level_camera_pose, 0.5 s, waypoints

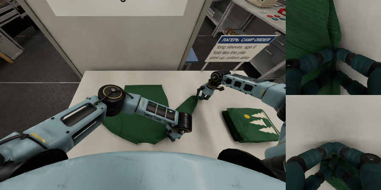R 428 610 371, 0 100 0, -9 0 -100, 0, tips 18 -5 131, 19 4 132, -19 8 130, -19 -8 130. L 167 619 117, -1 100 0, 41 0 -91, 0, tips 19 10 129, 19 -6 127, -19 -8 128, -19 8 128. Base. Head 0 57. Camera 637, 0 84 54, 100 0 0
R607652343500600500491500400000t500500500i500500500m500500500r500500500 L542655279499600500541500409000t500500500i500500500m500500500r500500500 B500500500 E500500

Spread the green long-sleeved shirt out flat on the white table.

R607656343t500517490i500473482m500476486r500524486 L542656279t500483492i500523486m500525485r500475485
